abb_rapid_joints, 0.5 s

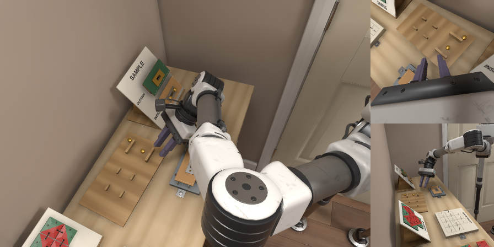R joints -46 109 102 128 -63 -92 55, 719 1 66, 50 44 -74, 66 -75 0, 26. Torso joints 565. Camera 520 345 715, 19 -55 -81, -97 -24 -6
MoveAbsJ [-46.5,109.1,102.2,127.8,-62.6,-92.2,54.9], vmax, fine, tool0;
g_MoveTo 26.2;
Set_torso [564.5];

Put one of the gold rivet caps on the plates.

MoveAbsJ [-52.5,107.9,102.3,126.2,-53.9,-75.3,76.2], vmax, fine, tool0;
